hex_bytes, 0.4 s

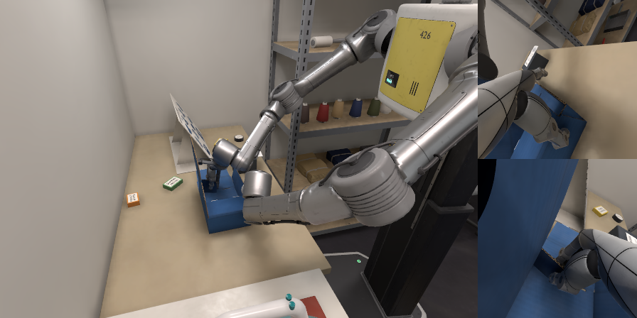R -120 663 888, -14 98 -13, -22 9 97, 0, tips 18 45 133, 27 61 137, 6 57 134, -11 52 130. L 30 634 712, -27 96 9, -18 4 -98, 104, tips 14 -21 134, 27 -154 105, 4 -165 110, -19 -156 105. Base. Camera 700, 0 51 86, 100 0 0

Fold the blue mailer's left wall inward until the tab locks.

800800800800800800FFF8008008008008008008008008008008008008177F17FC7FA7E18260007F781080680281A822800800800800800800800800800
